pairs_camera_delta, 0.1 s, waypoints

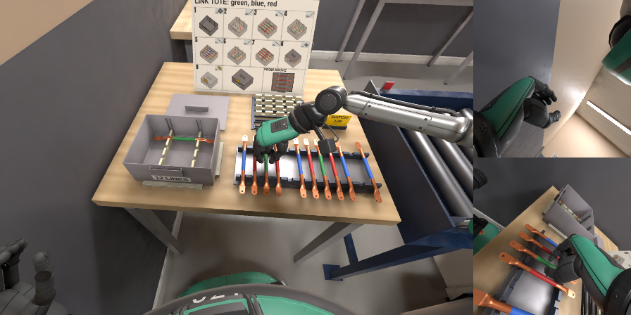R 82 6 554, -1 59 80, -100 -6 3, 5, tips 15 33 124, 16 61 126, 7 44 74, -10 41 66, -21 39 59. L -274 131 257, 34 -94 -7, 88 30 37, 21, tips 15 -29 124, 21 -64 126, 4 -65 125, -12 -65 122, -28 -67 110. Base. Head -10 49. Camera 482, 1 -59 -81

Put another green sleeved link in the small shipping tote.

R: position x=+0 y=+2 z=+3 rotation rx=+0.0 ry=+0.0 rz=+0.2 grip=+1 thumb thumb_x=-1 thumb_y=+0 thumb_z=+0 index index_x=-1 index_y=+0 index_z=+0 middle middle_x=+0 middle_y=+0 middle_z=+0 ring ring_x=+0 ring_y=+0 ring_z=+0 little little_x=+0 little_y=+0 little_z=+0 | L: position x=+0 y=+1 z=+0 grip=+1 thumb thumb_x=+0 thumb_y=+0 thumb_z=+0 little little_x=+0 little_y=+0 little_z=+0 | base forward=+0 left=+0 turn_left=+0.0 | head pan=+0.3 tilt=-0.3
